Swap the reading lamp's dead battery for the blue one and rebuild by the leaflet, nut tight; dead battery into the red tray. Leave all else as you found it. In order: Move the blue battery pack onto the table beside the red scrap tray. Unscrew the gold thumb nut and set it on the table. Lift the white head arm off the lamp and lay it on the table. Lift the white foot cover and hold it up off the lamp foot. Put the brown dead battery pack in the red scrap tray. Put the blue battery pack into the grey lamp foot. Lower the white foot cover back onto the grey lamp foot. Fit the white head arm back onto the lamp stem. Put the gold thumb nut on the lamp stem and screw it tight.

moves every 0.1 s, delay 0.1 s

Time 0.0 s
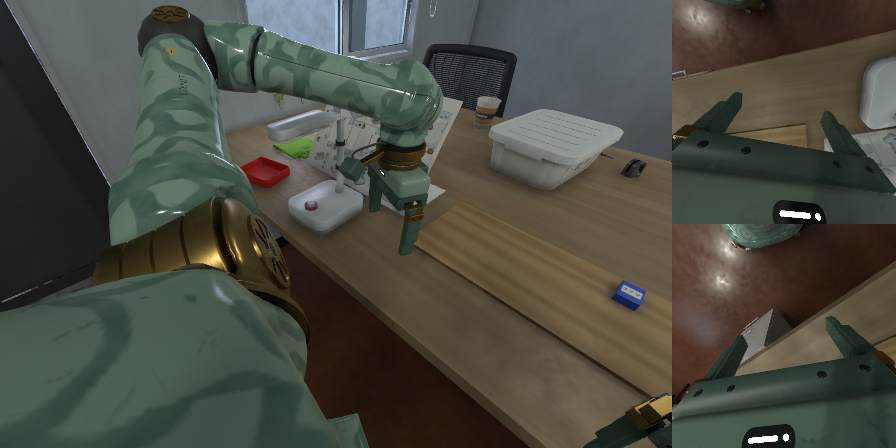C539 R561587253500600500469500595110e585525185 L521588347500600500468500595110e450521353 E572539

hold
R499498499 L499498500
R499494499e497491499 L499494500e500485497
R499488500e494482498 L499488499e501474495
R499482500e491476498 L498482499e501469495
R499478499500500499500e490474497 L498478499500500499500e500468495
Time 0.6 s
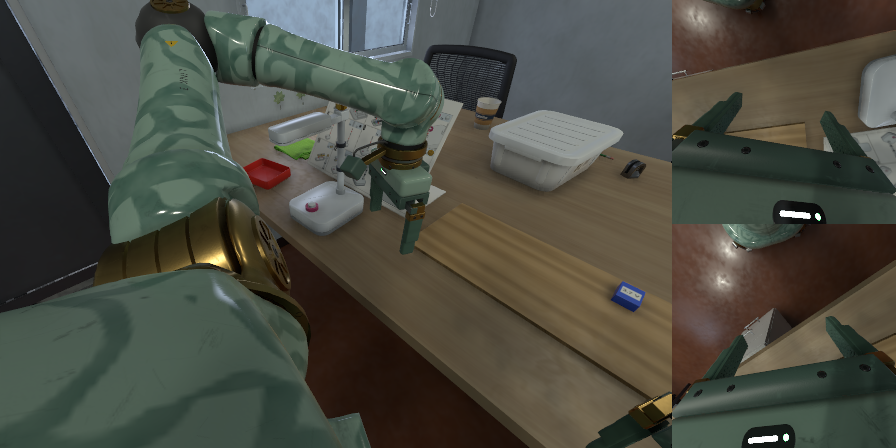C539 R561586253500600500469500595110e585523185 L522587348500600500468500595110e451518352 E572539

R499473499e489471497 L499473500e500465494
R499471500e489470497 L499471500e500465494
R499475500e490473497 L499475500e501469496
R500476500e491474497 L500476500e501471497
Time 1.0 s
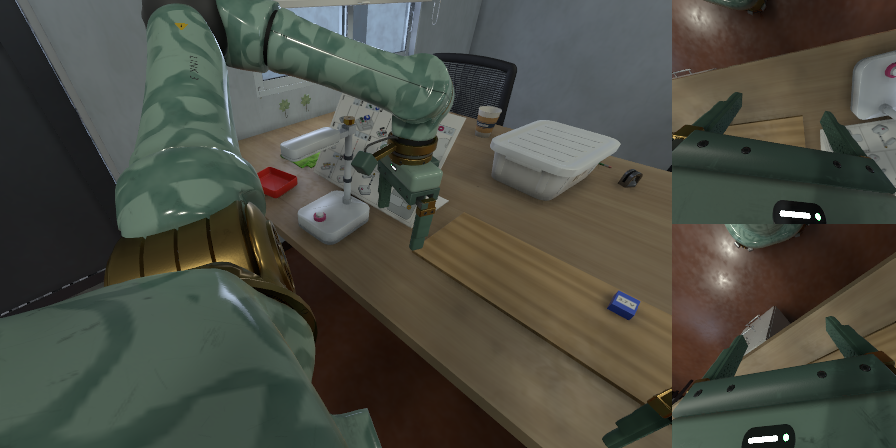C539 R566585254501600500469501595110e585521186 L527586349501600500469500595110e456513351 E572539

R500477500e491475497 L500477500e501472497
R500479500e492476498 L500478500e501474498
R499478499e491475498 L499477500e501473497
R499478499e492475498 L499478500e501473497
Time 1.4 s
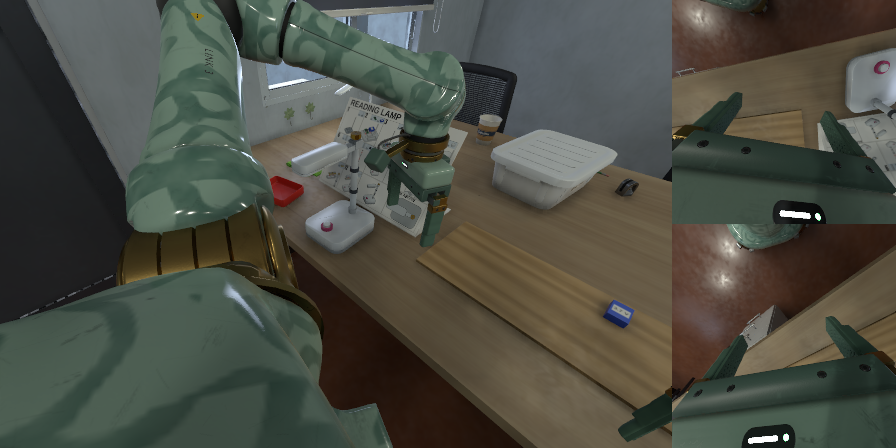C539 R570585256500600500469501595110e586520186 L531586351501600500468500595110e461511352 E572539

R500477500e492476498 L500477500e501474497
R500479500e493478498 L500479500e501476498
R500478500e493477498 L500478500e501475497
R500479500e493478498 L499479500e501475497
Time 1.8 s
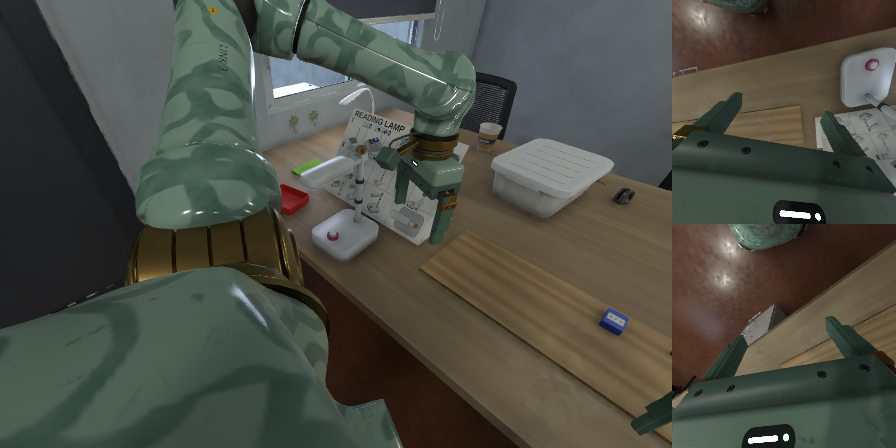C539 R574585257501600500469501595110e586519187 L535586352501600500469500595110e465509352 E572539

R500479500e493478499 L499479500e501475497
R500480500e494478499 L500479500e502475498
R500478500e493477499 L500478500e502474497
R500479500e494478499 L500479500e502475497
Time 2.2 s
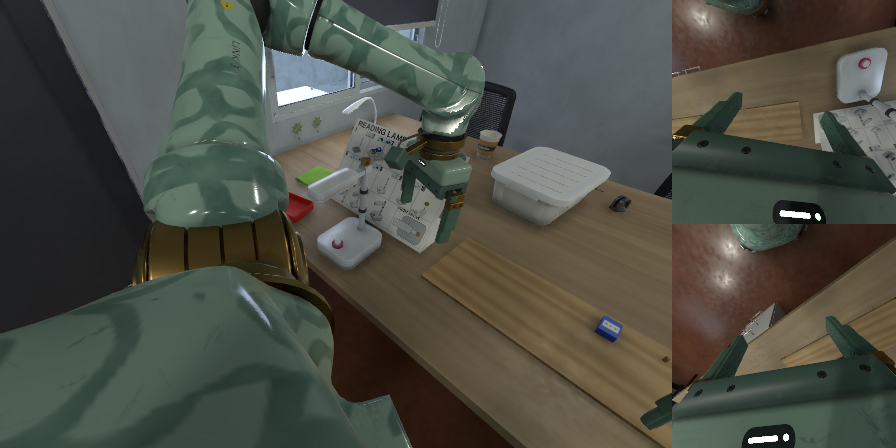C539 R578586258500600499469501595110e587519188 L538587353501600500469500595110e469508351 E572539

R499479499e494478499 L500479500e502476497
R500479499e494478499 L500479500e502476497
R500479500e495478499 L500479500e502476497
R500481500e495480500 L500481499e503477498
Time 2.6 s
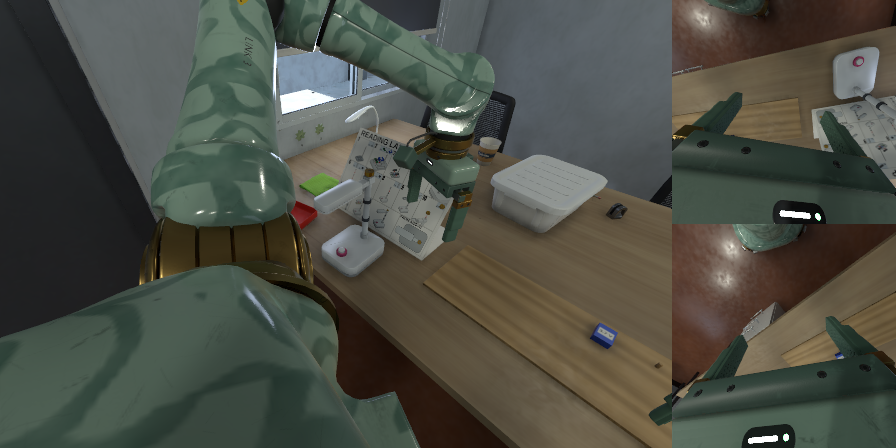C539 R581586259500600499469501595110e587519188 L542587354501600500469500595110e473506351 E572539

R500485500e496481500 L500485499500500501500e504478499
R500491500500500501500e497487500 L499490500e504484499
R500496500 Le502491499
L500499500
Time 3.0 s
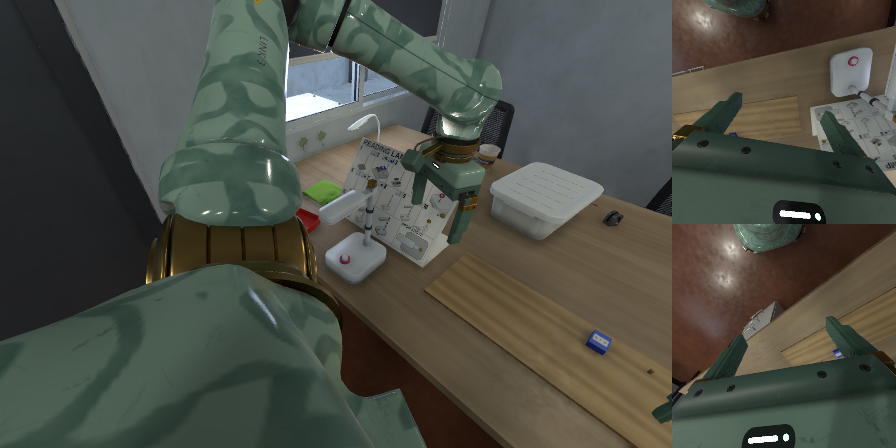C539 R583588260500600500469500595110e588519189 L544589355500600500469500595110e477506351 E572539

hold
hold
hold
L499499500
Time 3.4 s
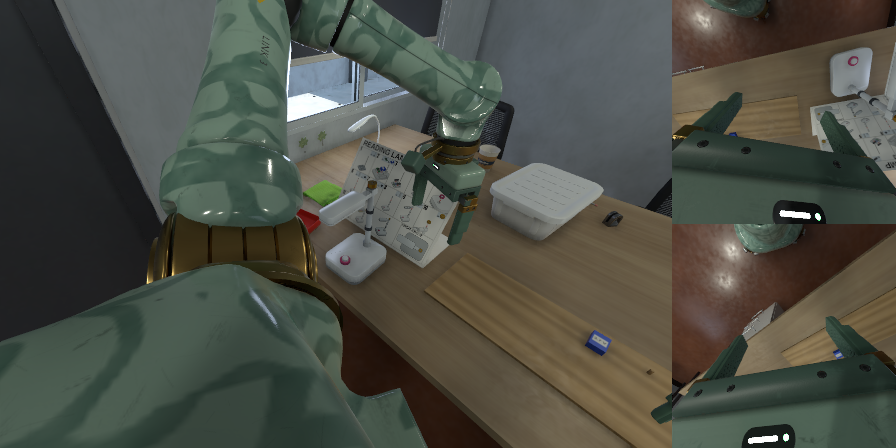C539 R583588260499600499469500595110e588520190 L544589355500600500469500595110e477506351 E572539

L498501504501502499500
L495505511502505498500
L491511518503510497500e486513506
L488517523504515496500e481519508
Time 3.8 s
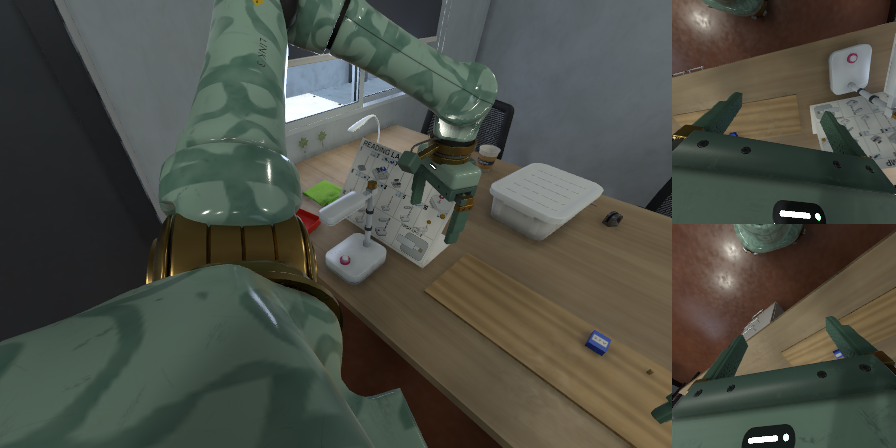C539 R583588260499600499469500595110e588519190 L543590357501600501472499596110e475507352 E572539

L487524526506521496500e477526511
L487531526507526496500e476534512
L489538524509531496500e477541512
L494543519510537496500e481548511
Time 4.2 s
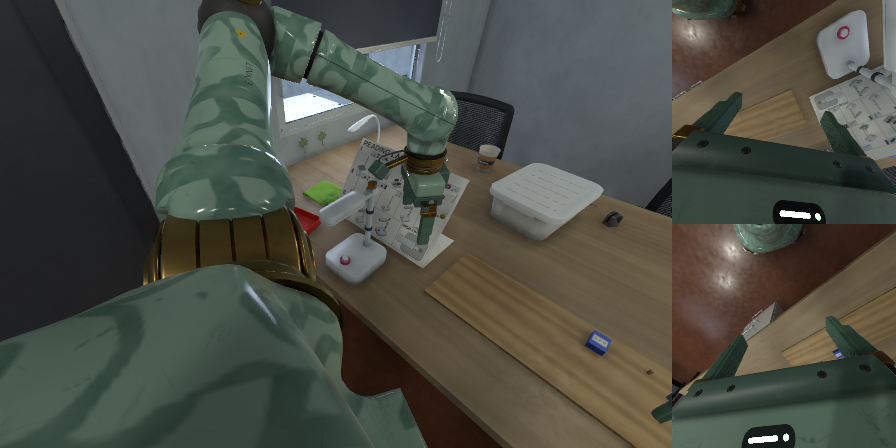C539 R583588260500600499469500595110e588519189 L538600368508599507499493600110e467518356 E572539

L503545512512543496500e485550509
L512547503515548497500e491551507
L522545494517552497500e500552506
Re500499499 L532542485520555497500e506552503
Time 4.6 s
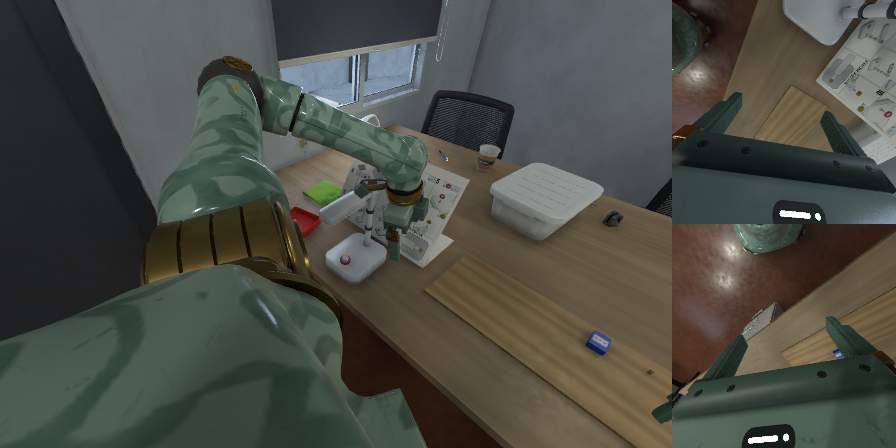C539 R583588260500600499469500595110e588519189 L538618373520597515554476581110e461538360 E572539

L541536476522558496500e512550501
L548529468525559496500e520547499
L553520463528558495500e525540498
L554512459529556494500e527533497
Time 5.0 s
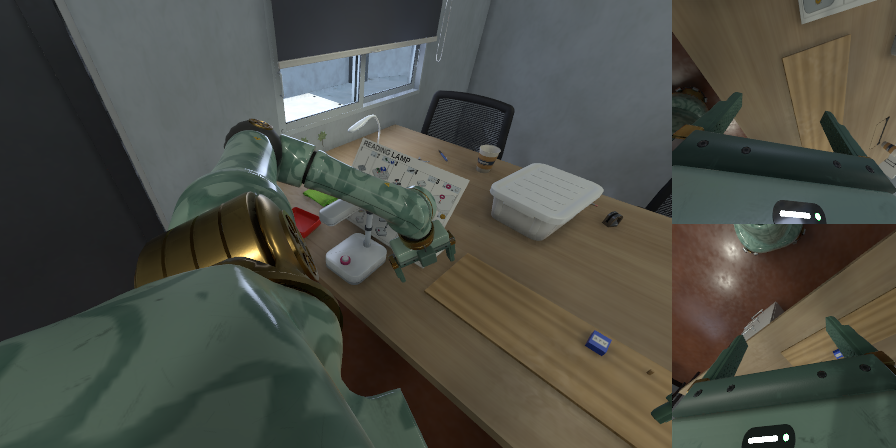C539 R583588260500600499469500595110e588520189 L554635365538590520591460508110e466559361 E572539

L553504457530552494500e529528496
L549498456530548493500e529523495
L544494457529543492500e528517495
L538492460526537493500e525513495
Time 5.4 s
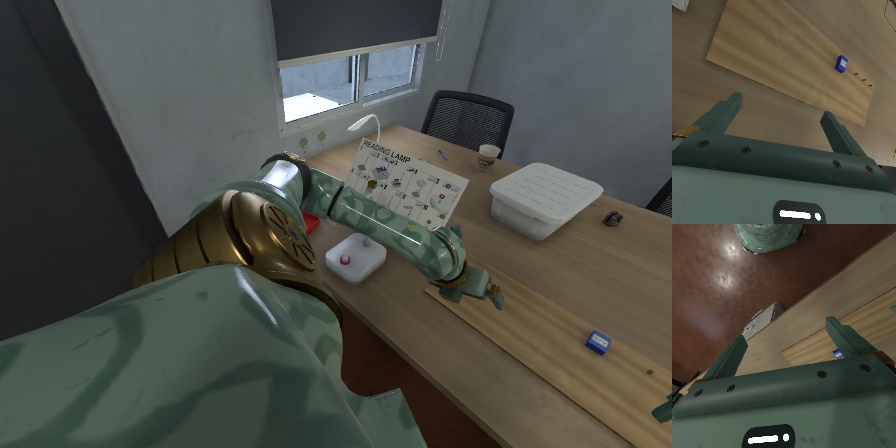C539 R583588260500600499469500595110e588519189 L575638348559578519564468430110e478572359 E572539

L531491464523531493500e522510495
L523492471519524494500e517507496
L515493478513517495500e512504497
L508495488507509497500
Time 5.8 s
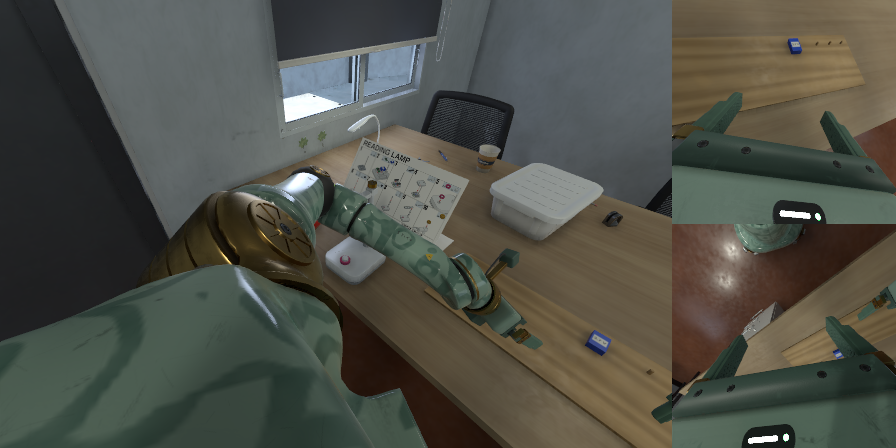C539 R583588260500600499469500595110e588520190 L589635334573567513523494403110e487576357 E572539

L503498495503504499500
hold
L500499500
hold
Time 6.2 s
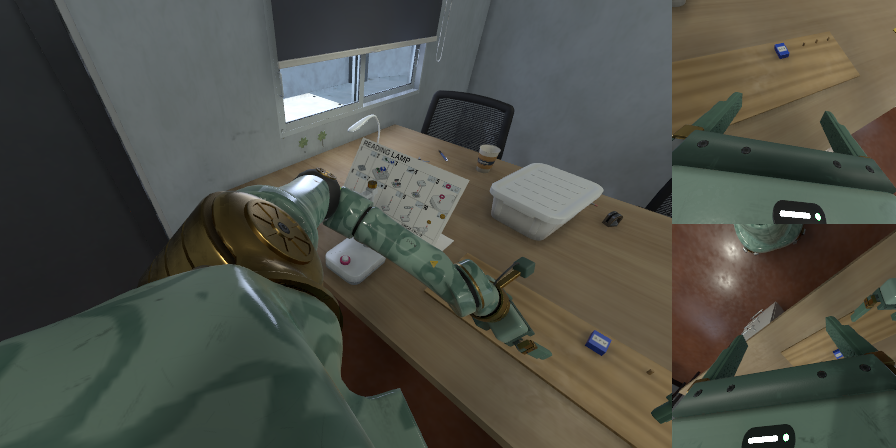C539 R583588260500600499469500595110e588520189 L591634331576564511514500401110e489577357 E572539

hold
hold
hold
L499499500
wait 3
E492501
E470504
E437509
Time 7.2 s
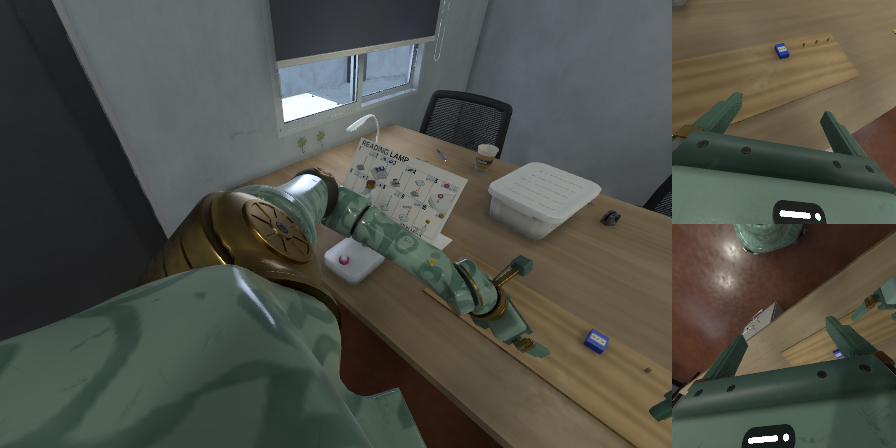C539 R583588261500600499468500595110e588519191 L590634332576564512515500401110e487576357 E571539

E403514
E377518
E365520
E369520
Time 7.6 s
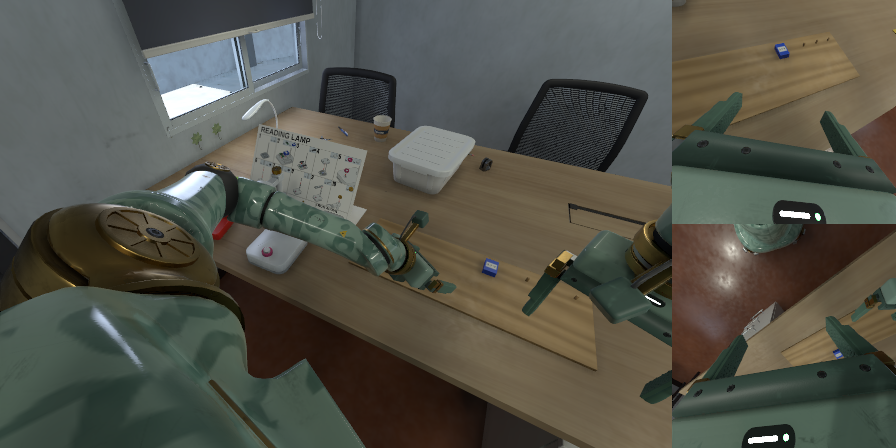C542 R563587291500600499434500575110e595518228 L543633359565564540552500415110e438575343 E549542

E389517
E422512
hold
hold
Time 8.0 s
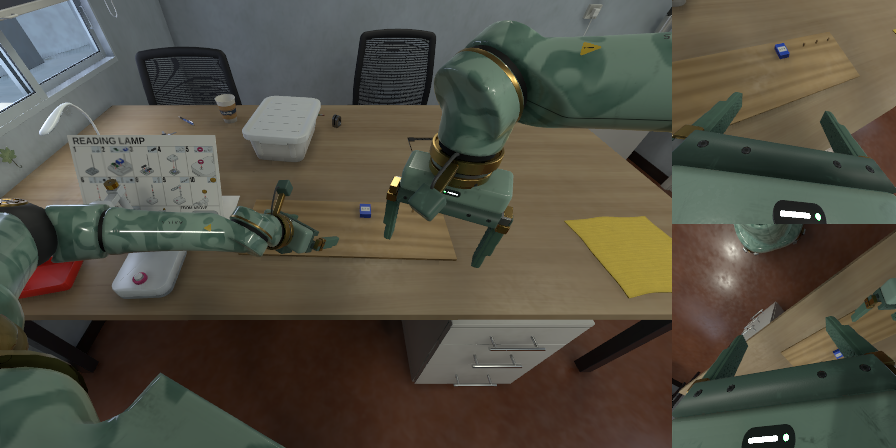C546 R529585314500600499408500540110e585517271 L481631366542564564584500445110e394574306 E523546

hold
hold
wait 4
B503500500
B506501500
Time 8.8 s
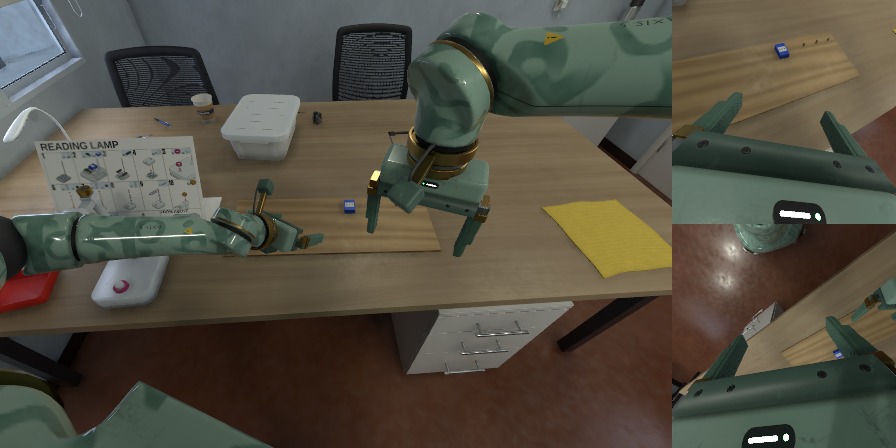C547 R526585315500600499407500536110e584517274 L476631365539564566586500449110e391573302 E521547

B510501500
B512501500
B515501500
B518502500
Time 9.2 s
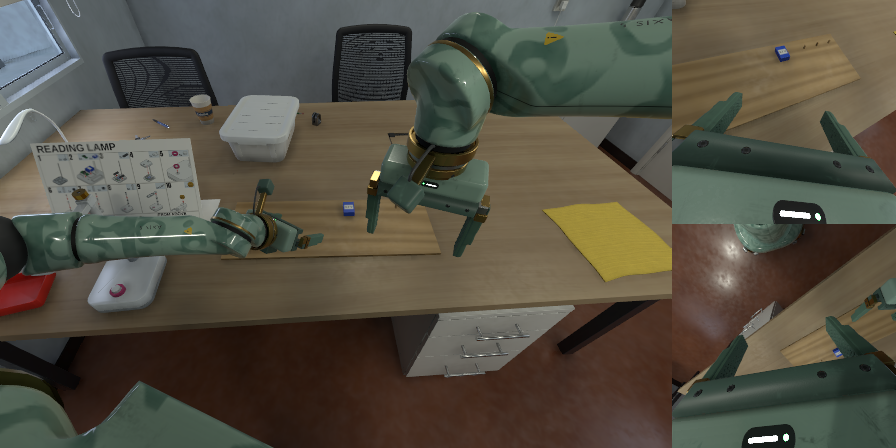C547 R526585315500600499407500536110e584517274 L476631365539564566586500449110e391573302 E521547

B521502500
B523502500
B525502500
B526503500
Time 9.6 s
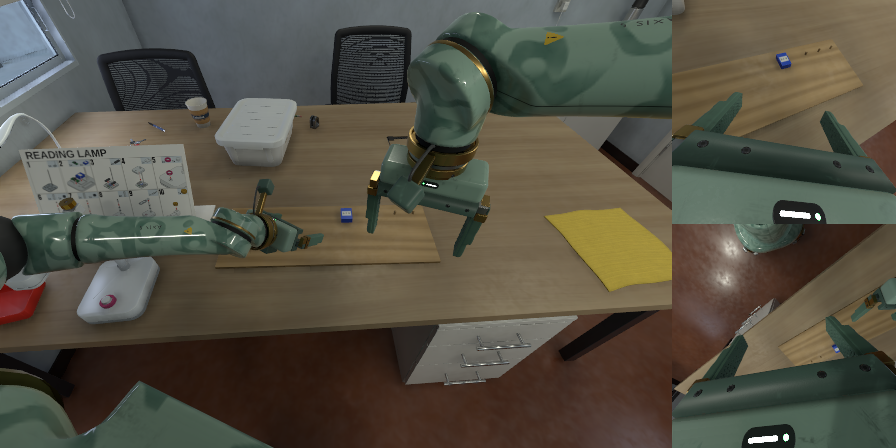C547 R526585315500600499407500536110e584517274 L476631365539564566586500449110e391573302 E521547

B528503500
R500500500 B529503500
B530502500
B530502500
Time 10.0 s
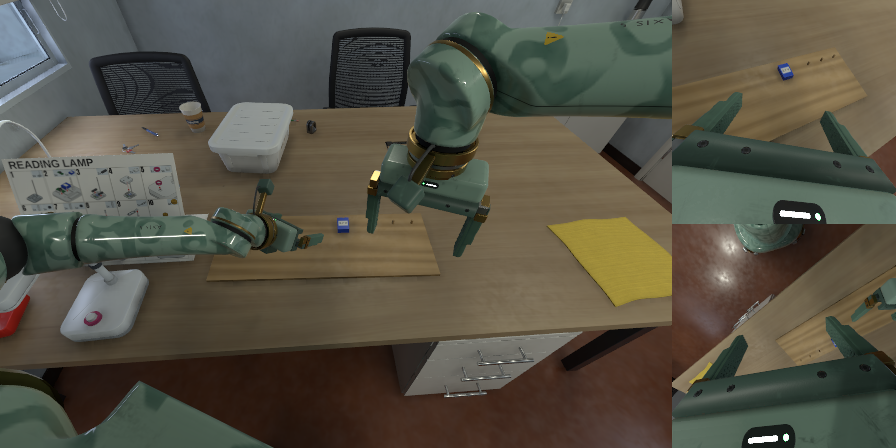C547 R526585315500600499407500536110e584517274 L476631365539564566586500449110e391573302 E521547

B530503500
B529503500
B528503499
B527502500
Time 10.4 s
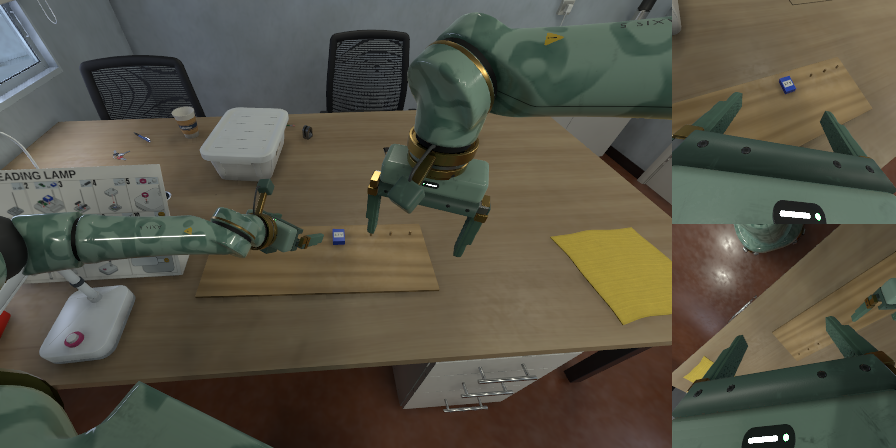C547 R526585315500600499407500536110e584517274 L476631365539564566586500449110e391573302 E521547

B526502500
B524502500
B522502500
B519502500
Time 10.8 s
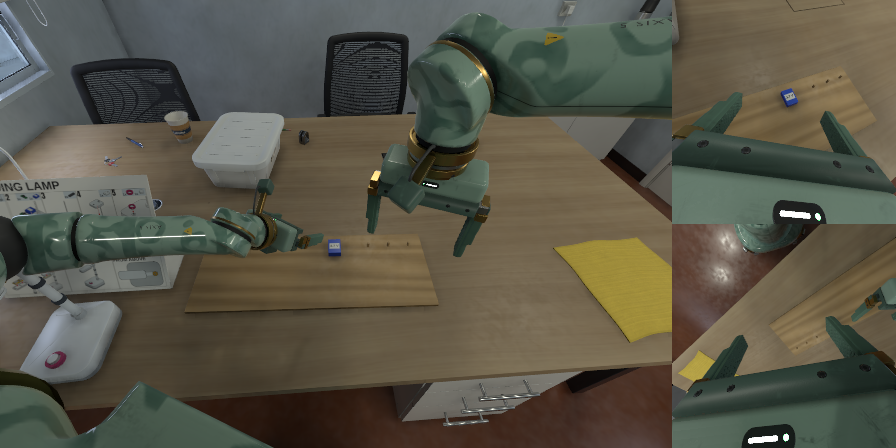C547 R526585315500600499407500536110e584517274 L476631365539565566586500449110e391573302 E521547

B517502500
B514501500
L500499499 B511501500
B508501500
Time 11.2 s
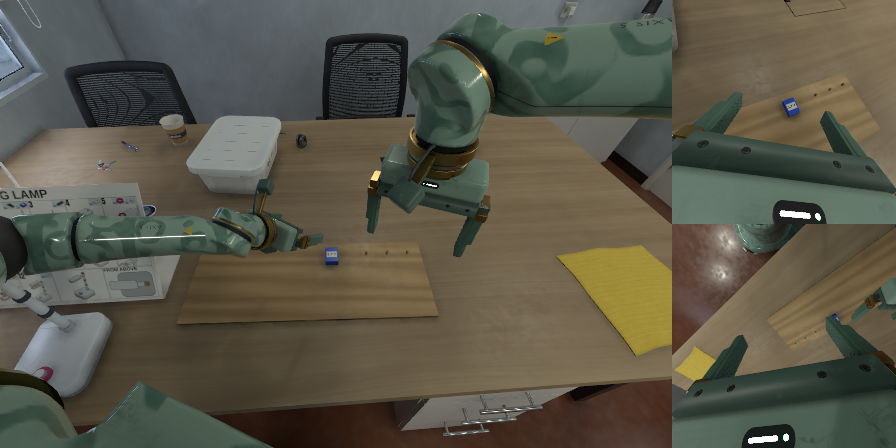C547 R526585315500600499407500536110e584517274 L476631365539564566586500449110e391573302 E521547

hold
hold
hold
hold
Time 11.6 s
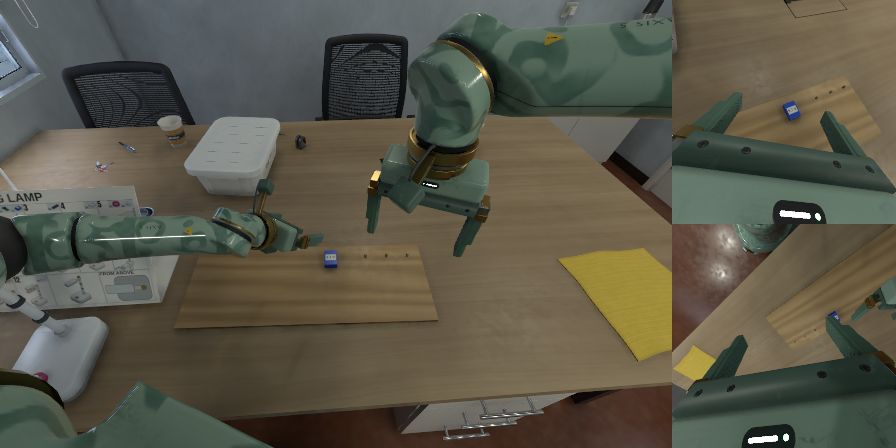C547 R526585315500600499407500536110e584517274 L476631365539565566586500449110e391573302 E521547

hold
hold
L510511495500491500483
L521523489500481500460
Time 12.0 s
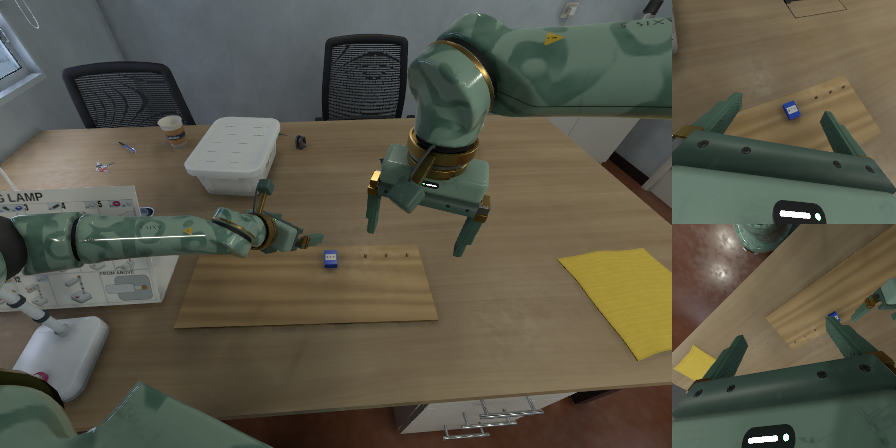C547 R526585315500600499407500536110e584517274 L476631365539564566586500449110e391573302 E521547

L533534484500472500471
L537539483501467500480
L534540486501469500500
L526537492501476500500
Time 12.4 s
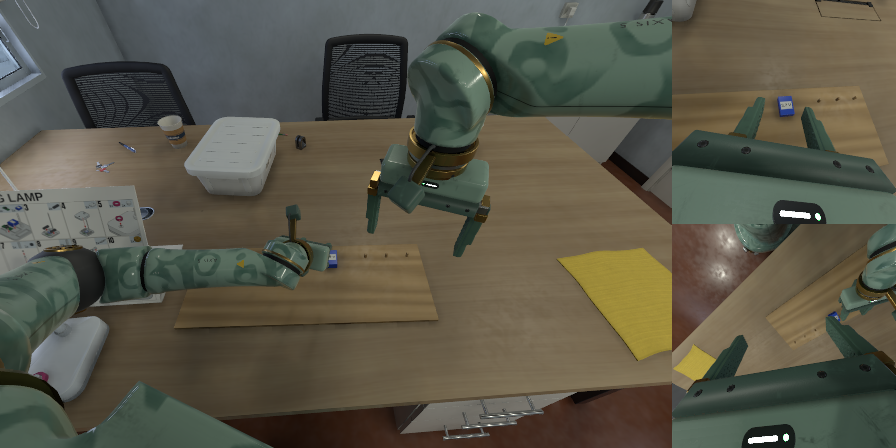C547 R526585315500600499407500536110e584517274 L487644360514565575598500481050e410594302 E521547

L514527502501486500500
L505519508
L501511509
L500506505
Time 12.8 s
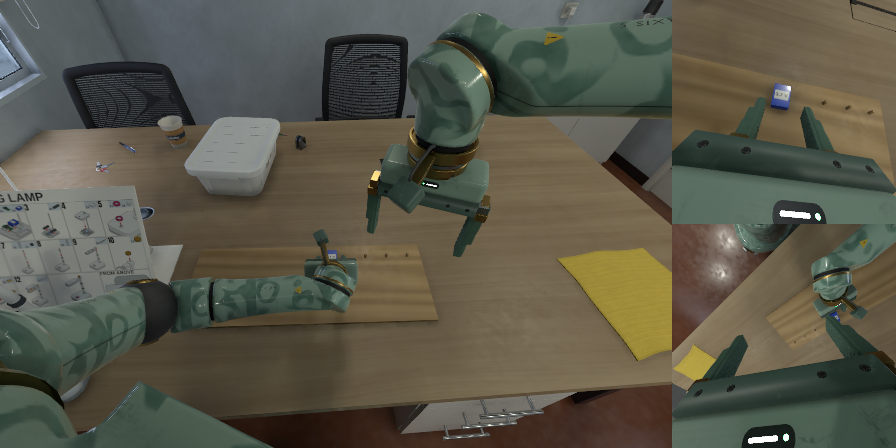C547 R526585315500600499407500536110e584517274 L493656360496564577600500504050e428604298 E521547

L500502502
hold
L500500500
hold
hold
